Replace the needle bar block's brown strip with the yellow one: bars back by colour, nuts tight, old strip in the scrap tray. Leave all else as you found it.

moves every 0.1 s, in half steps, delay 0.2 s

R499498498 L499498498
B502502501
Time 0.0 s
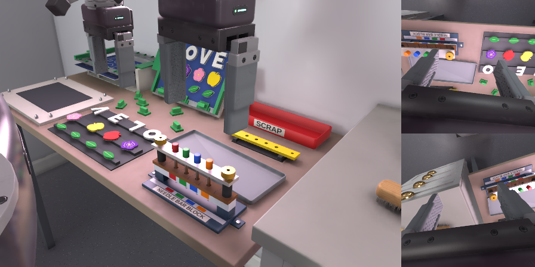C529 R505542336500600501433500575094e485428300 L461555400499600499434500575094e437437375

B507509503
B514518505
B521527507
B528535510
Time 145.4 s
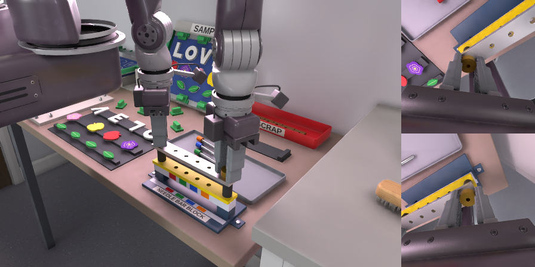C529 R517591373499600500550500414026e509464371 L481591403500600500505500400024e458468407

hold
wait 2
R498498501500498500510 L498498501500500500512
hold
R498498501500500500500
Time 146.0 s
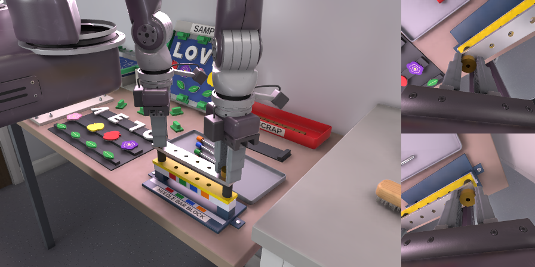C529 R517591373499600500550500414026e509464371 L481591403500600500505500400024e458468407

hold
R496498499500476500500 L497500499500476500500
R496500501502430499500 L496500499500430500500
R496500501502394499500 L496498499500394500500
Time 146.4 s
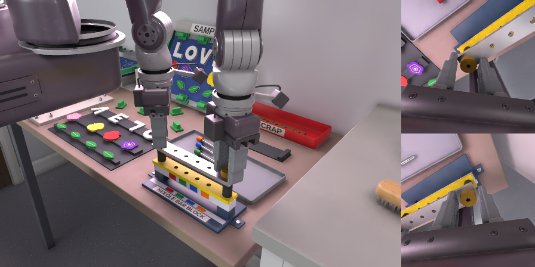C529 R517591374499600500550500414036e509464371 L481591403500600500505500400036e458468407

R496498501500380500500 L496498501500380500500
R498498501500382500500 L496498501500380500500
R498498501502382499500 L498500501498380501500
R497498499502382499500 L497500499498380501500
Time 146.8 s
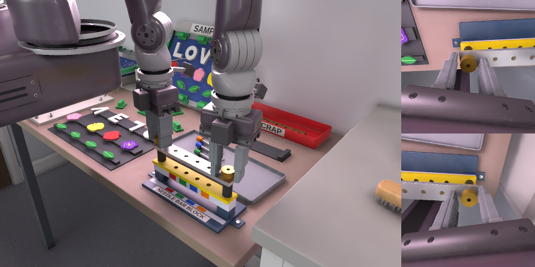C529 R517591374499600499597500476036e509465371 L481591403500600500575500434036e458468407

R497498499500380500500 L497498499500380500500
R497498499500380500500 L497498499500380500500
R498498501500382500500 L498498501500382500500
R498498501500382500500 L498498501498380501500
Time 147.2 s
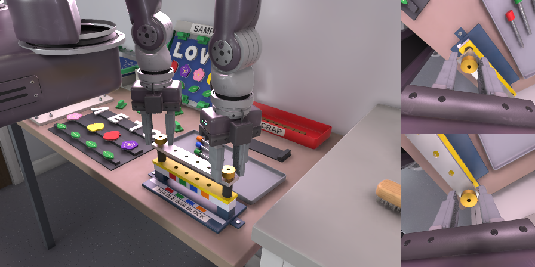C529 R517591374500600500585500552036e508464371 L481591403500600500600500506036e458468407

R496500499500382500500 L498498501497380499500
R496500499500382500500 L498498501500380500500
R498498501500382500500 L497498499500380500500
R498498501500382500500e499500498 L497500499498380501500
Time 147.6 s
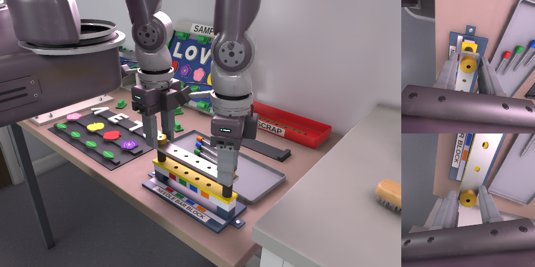C529 R517591374500600500513500599036e508465371 L481591403500600500557500582036e458468407

R498498501500382500500 L498500501498382501500
R497498499500380500500 L498498501500380500500
R497498499500382500500 L498496501499380498500
R498498501500382500500 L497498499497380499500
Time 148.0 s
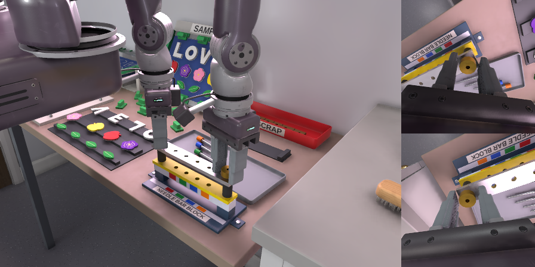C529 R517591374501600500422500563036e508464371 L481591403499600500461500592036e457468407

R498498501500382500500 L497500499498380501500
R498498501500382500500 L496500501498380501500
R497498499500382500500 L496498501500380500500
R497498499500382500500 L498498501500380500500
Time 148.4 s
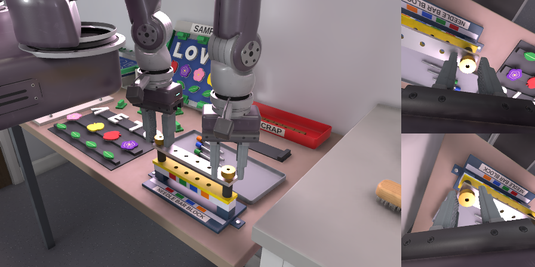C529 R517591374500600500400500491036e508465371 L481591403500600500407500538036e457468407

R498498501502382499500 L497498499500380500500
R498498501502382499500 L497498499497380499500
R497498499500382500500 L498498501497382499500
R497498499500404500500 L498500501500404500500
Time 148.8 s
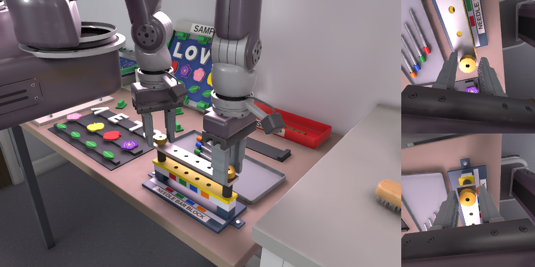C529 R517591374500600501446500416036e509465371 L481591403500600500413500451036e457468407

R498498501500450500500 L498500501500450500500
R498498501500488500464 L497498499500486500464
hold
hold
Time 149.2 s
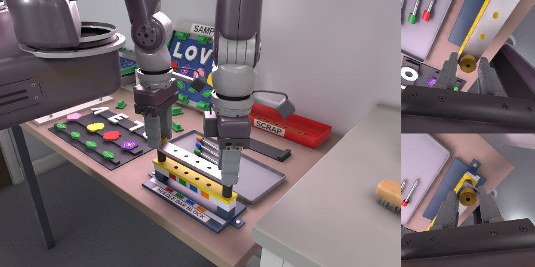C529 R517591374499600500509500400036e509464371 L481591403500600500462500408036e457468407

hold
R498498501500524500500 L497498499500524500500
R498498501500570500500 L497498499500570500500
R498498501499606498500 L497498499502606499500
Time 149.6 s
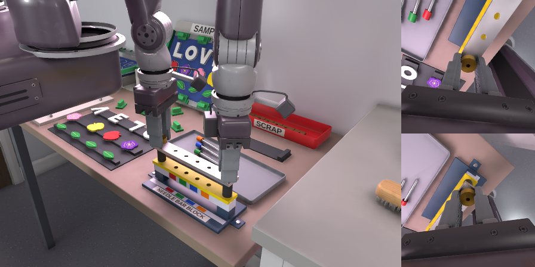C529 R517591374499600500509500400025e509464371 L481591403500600500463500407026e457468407

R498500501499618498500 L497498499502618499500
R497500499499618498500 L497498499502620499500
R497500499500618500500 L496498499502622499500
R497500499500620500500 L496498499502622499500
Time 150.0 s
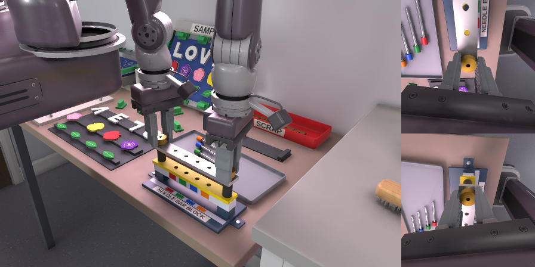C529 R517591374500600501444500417024e509465371 L481591403500600500413500451026e457468407

R496500499498620501500 L495500498501620497500
R496500499498618501500 L495500498500620500500
R496498499500618500500e517500507 L495500498500620500500e500504500
R495498498498618501500 L493500498500622500500
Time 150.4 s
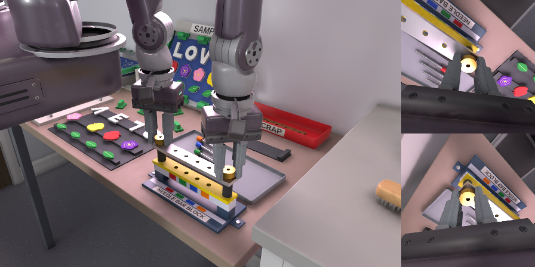C529 R517591374500600501400500492024e509464371 L481591403500600500407500538026e457468407

R493498498498618501500 L493500498502622499500
R493498498498618501500 L494500500502620499500
R493500498499620498500 L494500500502620499500
R493500498499620498500 L494500500502622499500
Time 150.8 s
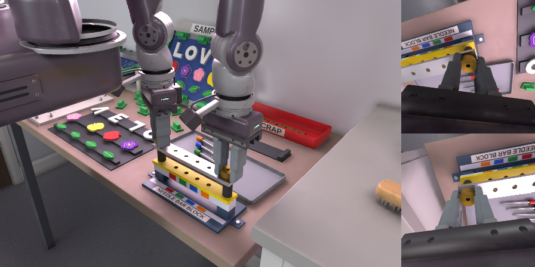C529 R518591374500600500440500580024e509464371 L482591403500600500482500598026e457468407

R491500499498618501500 L494500500503622501500
R492500501498620501500e508502504 L494500500503622501500
R492500501500618500500e508502504 L494500502502620499500
R492500501501618502500e507502502 L494500502502620499500
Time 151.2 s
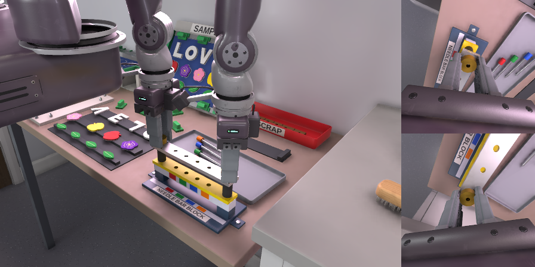C529 R518591373501600500526500597024e508465371 L481591403500600500566501575026e457468407

R492500503501618502500 L494500502502620499500
R492500503500618500500 L494500502502622499500
R492500503501620502500 L494500502501622497500
R492500503501620502500 L496500501501620497500
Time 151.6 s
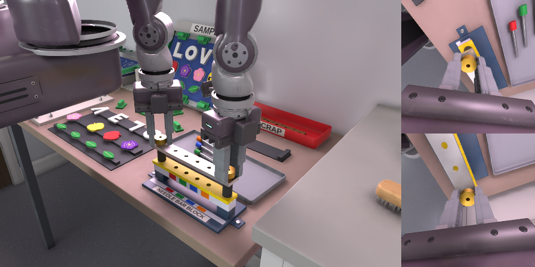C529 R517591373501600499591500541024e509465371 L481591403499600500600501495026e457469407

R495500504500618500500 L496500501501620497500
R495500504500618500500 L496500501501620497500
R495500504500618500500 L496500501502620499500
R495500504500596500500 L496500501500596500500
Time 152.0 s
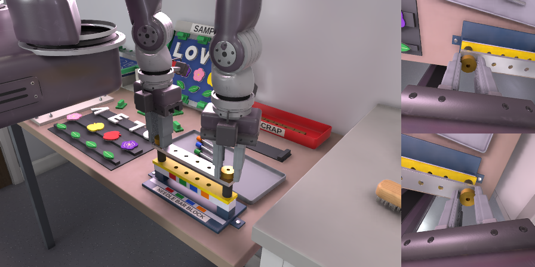C529 R517591373500600500593500464024e508465371 L481592403500600500567500425026e457469407

R497500503501550502500 L496500501500550500500
L496500501500514500500
R497500503500500500500
hold
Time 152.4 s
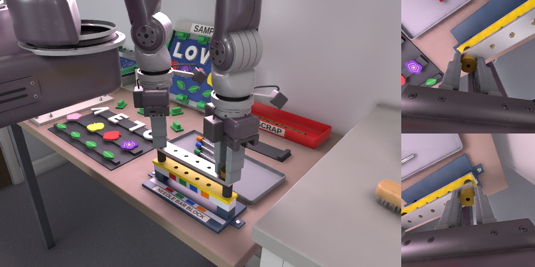C529 R517591373500600500551500414024e508465371 L481592403500600500506500400026e457468407

hold
R498498501500500500500
hold
hold
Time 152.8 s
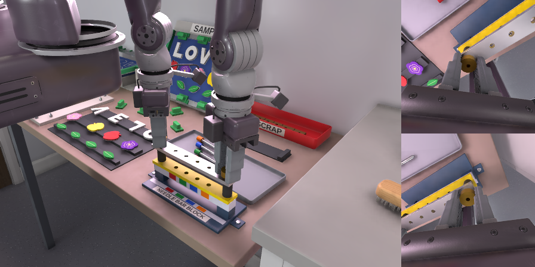C529 R517591373500600500549500413024e509465371 L481592403500600500505500400026e457468407

hold
R498498501500498500512 L496500501500500500510
hold
hold
L500498500
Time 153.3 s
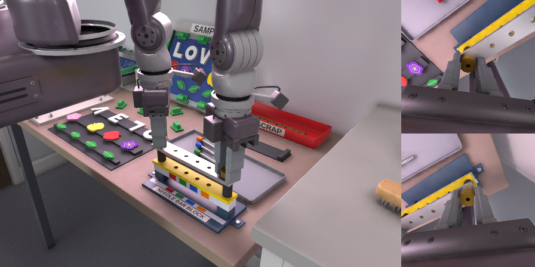C529 R517591373500600500550500413036e509465371 L481592403500600500505500400036e457469407

R498498501500484500500 L499498498500484500500
R496500501500438500500 L499498498500440500500
R496500501500398500500 L498498501500400500500
R496498501502382499500 L498498501500384500500
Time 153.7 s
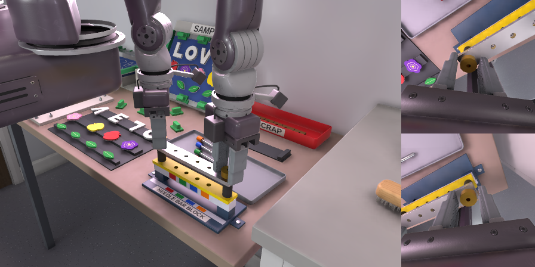C529 R517591374499600500567500425036e509465371 L481592403500600500525500403036e457469407

R498498501502382499500 L498498501500380500500
R497498499500382500500 L497498499499378498500
R497498499500380500500 L497498499497380499500
R498498501500382500500 L498500501498382501500
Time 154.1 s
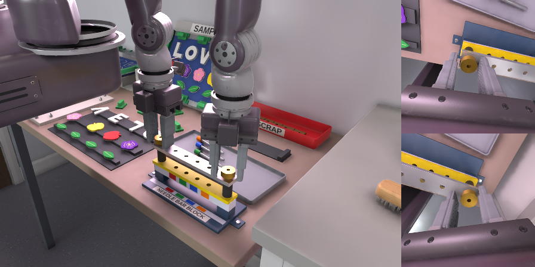C529 R517591374500600500600500493036e508465371 L481592403500600501586501448036e457469407

R498498501500382500500 L498500501498380501500
R497500499500382500500 L498498501500380500500
R497500499500382500500 L496498501500380500500
R498498501501382502500 L497498499498382501500
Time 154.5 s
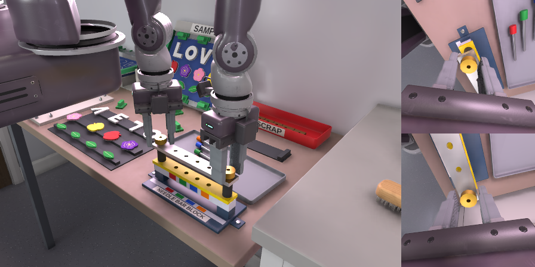C529 R517592374500600499558500581036e510465372 L481592403500600500589500545036e457469407

R496498501501380502500 L497498499498380501500
R498498501502382499500 L498498501498380501500
R497498499502382499500e509500501 L498500501500380500500e499500503
R497498499500382500500e507500502 L497500499500382500500
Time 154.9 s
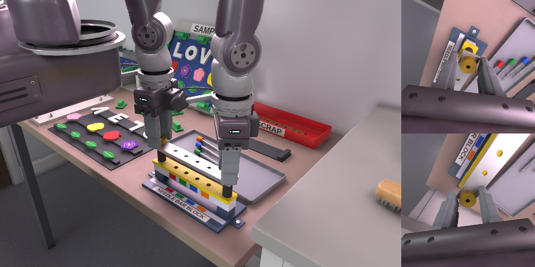C529 R517592374500600500483500599036e512464372 L481592403500600500531500595036e457469407

R498498501500382500500 L497498499497380499500
R496498501500380500500e497500499 L498498501497380499500
R496498501500380500500 L498498501500380500500
R498498501502382499500e494500496 L498500501500380500500
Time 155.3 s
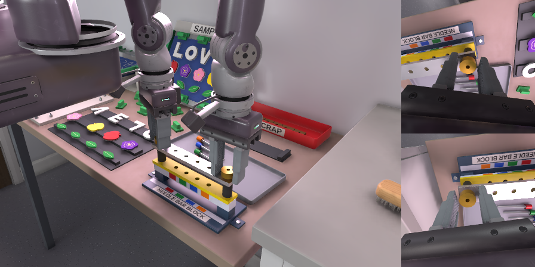C529 R517591374500600500413500549036e513464372 L481592403500600500445500584036e457469407

R499498498502382499500e494500496 L497498499498380501500
R497498499500382500500 L497498499498382501500
R498498501500382500500 L498498501499382498500
R498498501502380499500 L496498501499380498500
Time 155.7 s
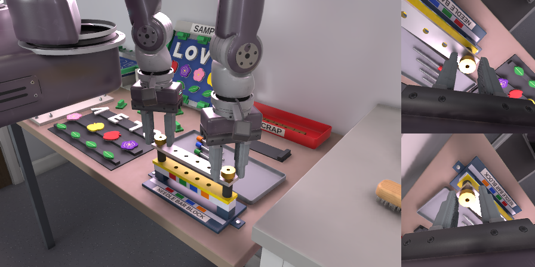C529 R517592374500600501412500453036e511465371 L481592403499600500400499499036e457469407

R497498499502380499500 L496498499498378501500
R497498499500382500500 L498500501498380501500
R498498501500396500500 L498500501500396500500
R496498501500440500500 L498498501500440500500
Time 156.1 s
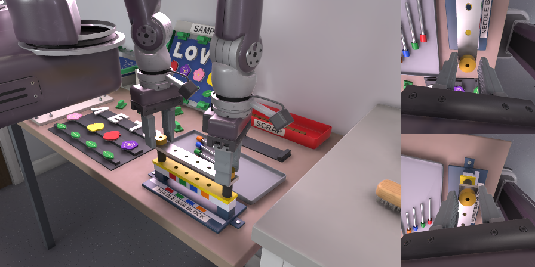C529 R517591374499600501472500404036e510465371 L481592403500600500431500428036e457469407

R497498499500482500464 L497498499500480500464
R497498499
hold
hold
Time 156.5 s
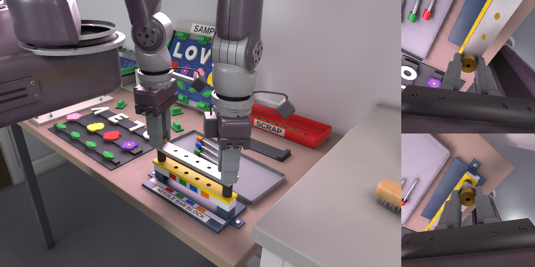C529 R517591374499600500510500401026e509465371 L481592403500600500463500407025e457469407

R498498501501516497500 L497498499500516500500
R498498501499562498500 L497498499500560500500
R498498501500602500500 L497498499502602499500
R498498501500618500500 L497498499502618499500
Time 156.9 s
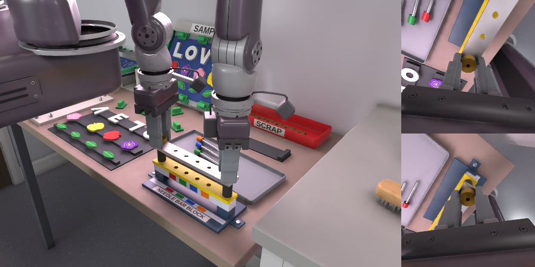C529 R517591374500600500499500400026e509465371 L481592403500600500454500411025e457469407

R498498501500620500500 L497498499499622498500
R497498499499620498500e511500502 L497500499499622498500
R497498499497618499500 L496500499502620499500
R496498499498618501500 L496500499502620499500
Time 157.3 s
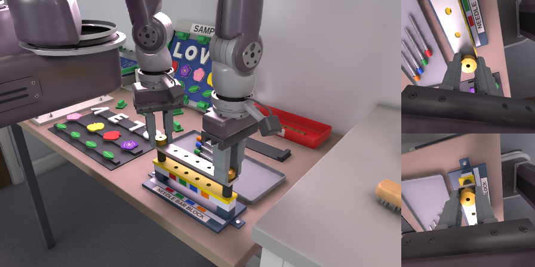C529 R517591374500600501416501446026e511465371 L481592403500600500401500489025e457469408

R496498499500618500500 L496500499500620500500
R495498498500620500500 L496500499500620500500
R495498498500618500500 L495500498502620499500
R493498498500618500500 L494500500502620499500
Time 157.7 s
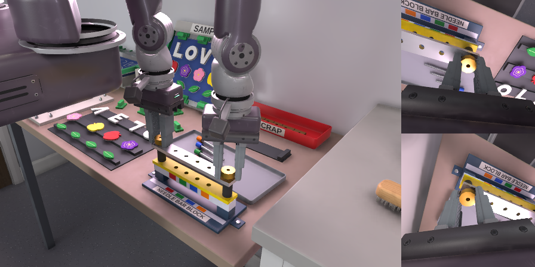C529 R517591374501600500402500521026e508465371 L481592403500600500422500563024e457469407

R493498498500618500500 L494500500502620499500
R493500498498618501500 L496500499500620500500
R493500498498618501500e508502504 L494500500502620499500
R493500498498618501500e505502502 L494500500502620499500
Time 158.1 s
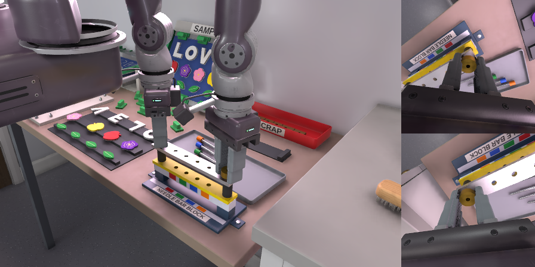C529 R518592374501600500466500594026e508465371 L481592403500600499512501599024e457469408

R492500501498618501500e503502503 L494500500502620499500
R492500501498620501500e512500504 L494500500502620499500
R492500501500620500500e510502505 L496500499502620499500
R492500503500620500500e507502502 L496500501502622499500
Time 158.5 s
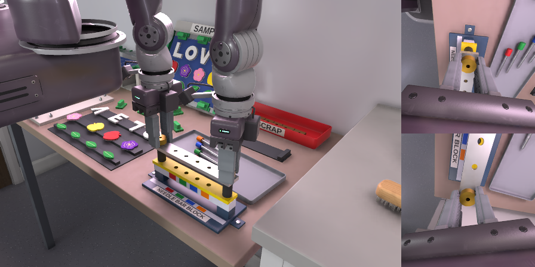C529 R518592373500600499542500591026e508465371 L481592403500600499579501562024e457469408

R492500503500610500500e505502502 L496500501502612499500
R492500503500578500500e505502502 L496500501501580497500
R492500503500552500500e504502501 L496500501501554497500
R494500502500540500500 L496500501501542497500
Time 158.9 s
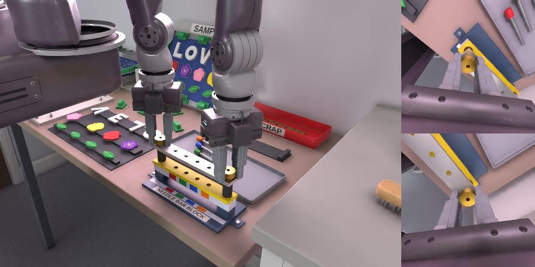C529 R517592373500600499597500525026e508465371 L481592403499600500598501478024e457469408

R495500504500538500500 L496500501502540499500
R495500504500538500500 L496500501500540500500
R494500502501534502500 L496500501500536500500
R494500502501520502500 L496500501500522500500
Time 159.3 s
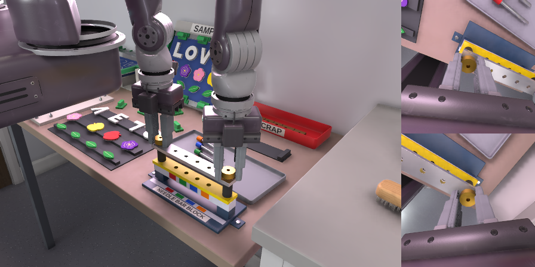C529 R517592373500600499600500498026e508465371 L481592403500600500589500454024e457469407

hold
hold
R494500500500548500500
R494500500500592500500
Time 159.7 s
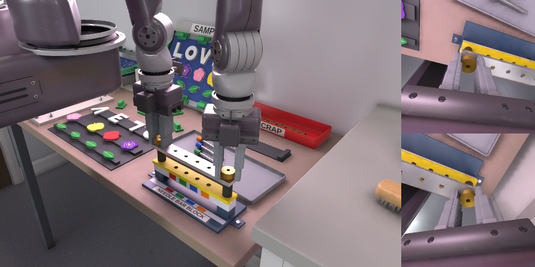C529 R517592374500600500599500485025e509465371 L481592403499600500582500443024e457469407

R494500500500584500500
R494500500500558500500
R494498500501544502500
R494498500499542503500
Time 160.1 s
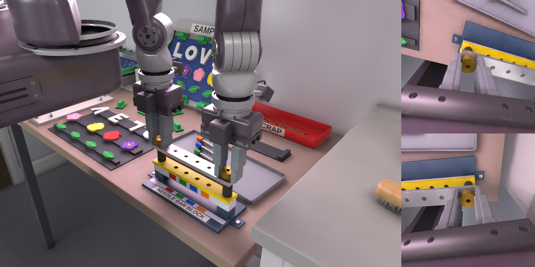C529 R517592374500600500576500436024e508465371 L481592403499600500582500443024e457469407

R494498500499542503500
R494498500500538500500
R494498500500524500500
R494498500500510500500
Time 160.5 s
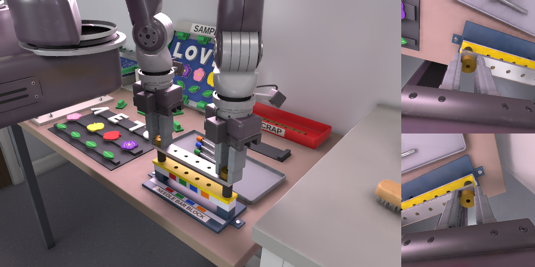C529 R517592374499600500557500418024e509465371 L481592403499600500582500443024e457469407

hold
hold
L498498501
hold
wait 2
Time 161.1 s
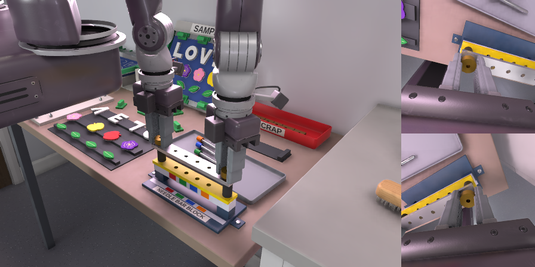C529 R517592374500600500552500414024e509465371 L481592403499600500582501443024e457469407

R492498501501502502514 L498498501500500500514
hold
hold
hold
R499500498
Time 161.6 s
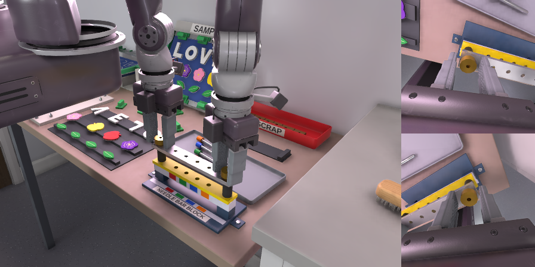C529 R517592374499600500551501414038e509465371 L481592403499600500582501443038e457469407

L496498499
R498498501
R498494501 L496492501
R498492501 L498482501
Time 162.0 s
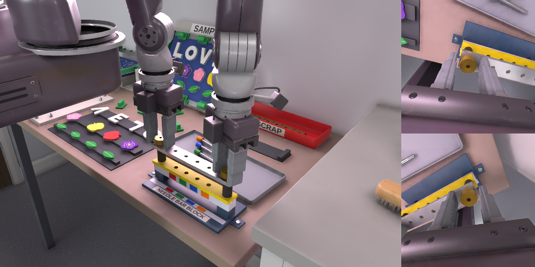C529 R517592374499600500551501414038e509465371 L481592403499600500582501443038e457469407

R498490501 L497468499
R496486499 L498456501501500497492
R497482499 L501456516499496485500
R497482499 L511466537498490471500
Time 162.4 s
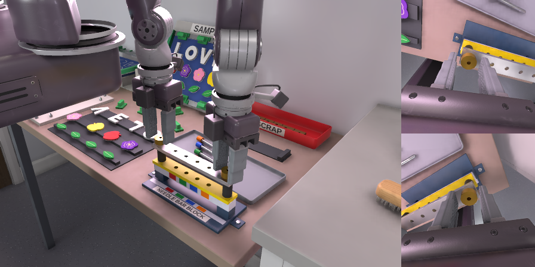C529 R517591374499600500551501414038e509464371 L481588403500600500582500443038e456466408

R496482501 L514472548496486463500
R496486501 L511480538495488468500
R498490501 L508488529498490477500
R497492499 L508490523502492480500
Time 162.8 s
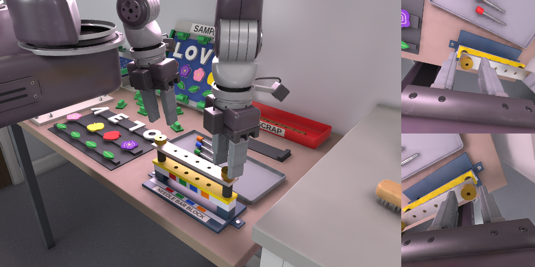C529 R517587374499600500551501414038e509460371 L483580409517598499584484448038e449458413

R499490496 L505490521502494482500
R497490497 L504492524502494482500
R498490501 L503494522500494483500
R498492501 L503494520499494484500
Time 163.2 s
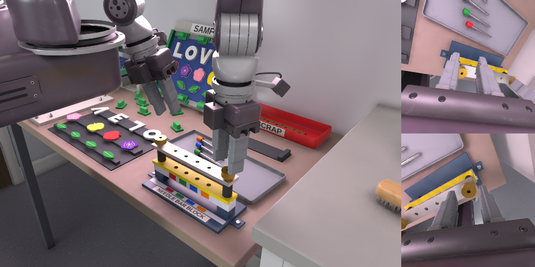C529 R517585373499600500551501414038e509458371 L486578415534594499583469454030e436461417

R497492499 L505494526501498485500
R498488494 L507500525504508488500
R497486492 L505508520506520492500
R497488492 L505512515504526492500
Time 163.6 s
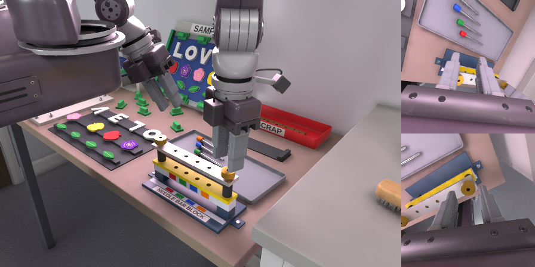C529 R517584373499600500551501414038e509457371 L487577419544590500581460456030e434462419

R500488494 L507510514504526492500
R497488491500500500503 L508512516504528492500
R497486480 L512518523507542489500e504530535
R496486470500500500506 L516526528512558485500
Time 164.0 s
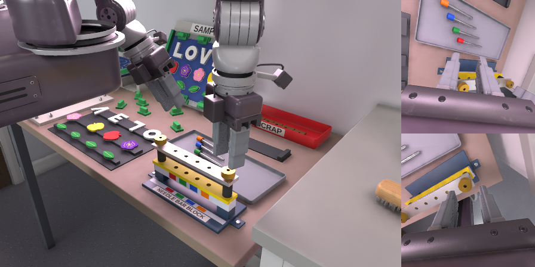C529 R517581372499600500551501414038e509454369 L489580423549587495569457442030e436464424

R496488463 L517530530515566482500
R497492461 L517530530514566478500
R497496461 L517530532514566474500
R496496463497500499503 L517528532515564469500
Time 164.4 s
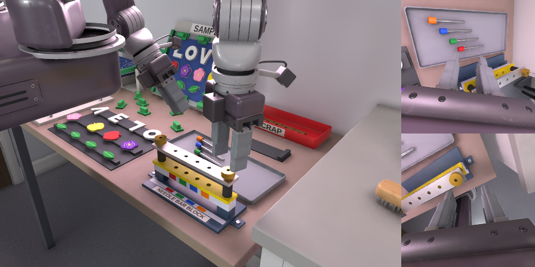C529 R516578366499600501551501414044e509452364 L493585428553583481537457418030e439472433

R497496467 L517528530516562467500
R497496472 L515530531517560464500
R497496473500500500500 L517528532516558461500
R497496478 L517530532517554458500
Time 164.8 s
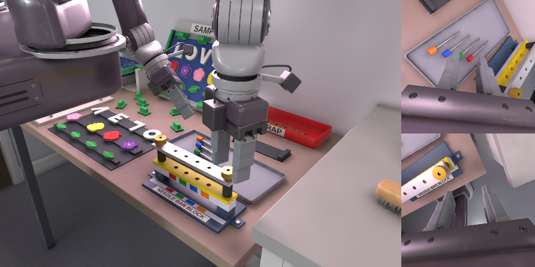C529 R517578357499600500551500414047e508451356 L498593436556573460478466408030e443488449

R496498482 L517540532517550456500
R497498484500500500503 L516548528515544459500
R496498489 L508548518511530471500
R497498492 L503540508506512485500
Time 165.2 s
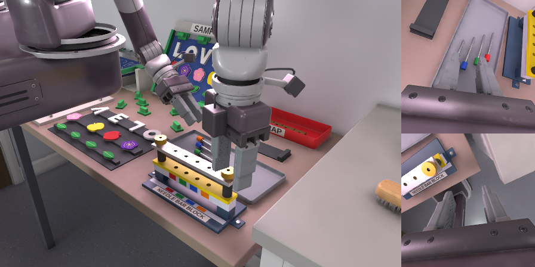C529 R516577352499600500551501414047e508451352 L502601443557561445436490423030e442507457

L499522503502502495500
R497498497 L498506501
hold
hold
